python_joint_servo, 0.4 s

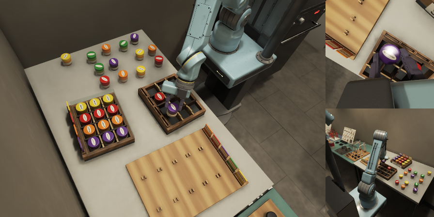R joints -11 33 16 116 2 7 -24, 537 242 122, 34 31 -89, 67 -75 -1, 41. Torso joints 530. Base. Camera 914 581 861, -36 -41 -84, -83 55 9
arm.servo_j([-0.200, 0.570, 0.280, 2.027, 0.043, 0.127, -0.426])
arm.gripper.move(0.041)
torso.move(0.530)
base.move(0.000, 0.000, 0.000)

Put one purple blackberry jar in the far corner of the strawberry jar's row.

arm.servo_j([-0.233, 0.576, 0.267, 2.040, 0.055, 0.097, -0.405])
arm.gripper.move(0.031)
